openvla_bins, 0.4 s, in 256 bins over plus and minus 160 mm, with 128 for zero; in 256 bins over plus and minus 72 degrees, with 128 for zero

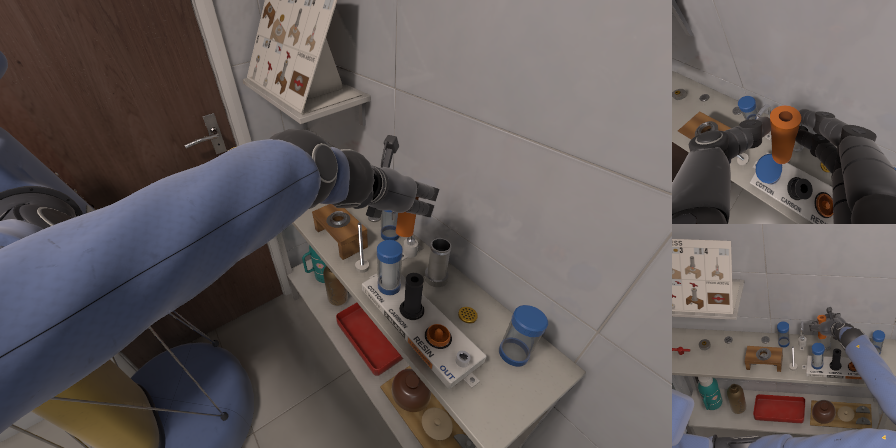R 145 -58 679, 50 1 87, 82 31 -48, 30, tips 0 -27 176, 15 26 178, -15 26 178. Base. Camera 716, -9 -76 -65

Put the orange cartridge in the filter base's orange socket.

159 198 88 130 141 139 26 128 128 128 128 128 128 128 128 128 128 128 128
